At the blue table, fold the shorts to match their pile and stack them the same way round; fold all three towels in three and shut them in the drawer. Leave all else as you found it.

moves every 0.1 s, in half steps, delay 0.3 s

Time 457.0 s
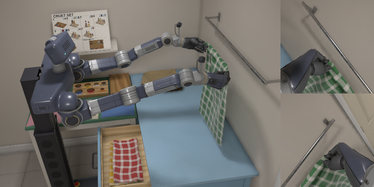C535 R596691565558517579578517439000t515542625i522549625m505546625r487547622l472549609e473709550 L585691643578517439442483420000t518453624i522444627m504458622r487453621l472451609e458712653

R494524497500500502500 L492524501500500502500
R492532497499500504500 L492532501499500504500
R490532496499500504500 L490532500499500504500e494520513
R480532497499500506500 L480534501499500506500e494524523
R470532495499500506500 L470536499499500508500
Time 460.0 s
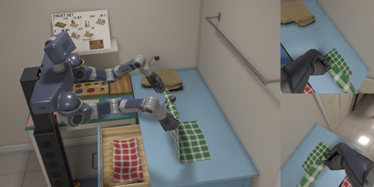C535 R531761556529559575548559435000t516542625i522550625m505545625r487547622l472549609e449747579 L520761635548559435472440425000t517453624i523444627m504458622r487453621l472451609e431756678

R443552489498500516500 L440550493498500516500
R441550491497500518500 L441550491500502516500
R441550489497500518500 L443550491500502516500
R441550489498500516500 L441550491498500516500e466526495
R441552489498500516500 L441550491498500516500
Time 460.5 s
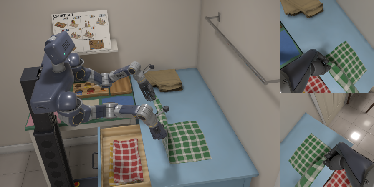C535 R516775554519564574538565434000t516542625i522550626m505545625r487547622l472549609e441755580 L505775633539564434481435426000t517453624i523444627m504458622r487453621l472451609e423765678

R441552489498498516500 L440550493500500516500
R443552489498498516500e470522497 L443550491500500516500
R445552489497500518500 L445552491497500518500
R445554489497500518500 L447552492498500516500
R447556490498500516500 L449554492500500516500e462522486
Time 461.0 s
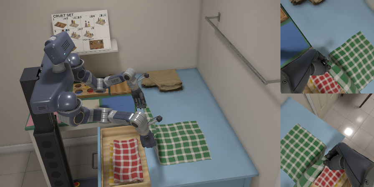C535 R500790552509568573529568433000t516542625i522550626m505545625r487547622l472549609e432764580 L489790630529568433491432427000t517453624i523444627m504458622r487453621l472451609e412774676

R449556490498500516500 L450554494500500516500e462518486
R453558491498500516500 L452556495498500514500e461520480
R457560491498500514500 L455558493498502512500
R459562494498500510500 L458560495500502510500
R459564494499500508500 L460562496500500510500
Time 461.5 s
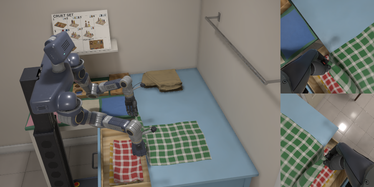C535 R485805550499570571518570431000t516542624i522550626m505545625r487547622l472549609e422770578 L474805628519570431501430429000t517452624i523444627m504458622r487453621l472451609e400781671

R465570492499500508500 L464566494501500508500e458516469
R473570494499500508500 L472566496501500506500e465510476
R483560495499500506500 L484556498501500504500
R490546496497500504500 L492544501499500504500
R494534497497500504500 L494534501499500504500
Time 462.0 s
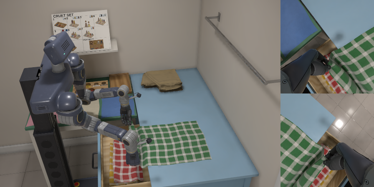C535 R475823548493570571512571431000t516542624i522550626m505545625r487547622l472549609e412776576 L464823627512571430507429430000t517452624i523444627m504458622r487453621l472451609e387787662

R496528497 L496528499
R498522498500500502500 L498520500502500502500
R498514498 L498514502
R498506498 L498506500
hold
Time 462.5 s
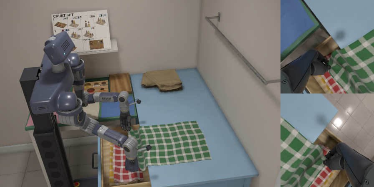C535 R473834548491571570510571430000t516542624i522550626m505545625r487547622l472549609e409778573 L462834627510571430509429430000t517452624i523444627m504458622r487453621l472451609e383789658

hold
L498498502
Rt504536480m500492495 Lt503467481i496525489
R501498496t502522489i498493497m499503499r499509501l497508502 L498498502t501482490i498512495m500494501r499491502l498492502
R501496496t500493500i500513501m499520502r499524502l497520503 L498496502t498512500i500492499m499475504r498475503l497477502
R499496494t499471501i500528501m500536502r498535501l500532500 L497494504t498530502i499476499m498463505r499466501l500469500
R499496494t500465500i499528499m500532500r501522499 Lt498536502i498477499m501467502r501478499
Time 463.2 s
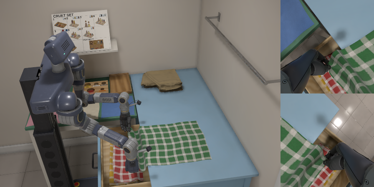C535 R473835548491571570510571430000t516542624i522550626m505545625r487547622l472549609e409778573 L462835627510571430509429430000t517452624i523444627m504458622r487453621l472451609e383789658

R499496496t500474500m500518499r502509498 L498496502t499529500i498480498m501482499r502491498l501488498
R499496496t500490499i499509499m500507499r502505498l502507498 L497496504t499514499i499492499m501493499r502494498l502493499
R500496488l501504499 L496496512t500504499r501495499l501495499
R501498478r500504500 L495498521
R503500470 L494500527
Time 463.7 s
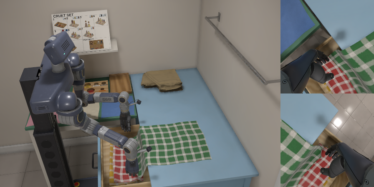C535 R473835547491571570510571430056t515510625i521581626m504582625r487579622l472583610e410778573 L462835628510571430510430430055t515488625i521418625m504418625r487421622l471418610e383789659

R503500468 L494500527e496492515
R502500472t500501500 L494498523
R502500476 L497498522
R501500482 L498498514
R500500488 L497500508
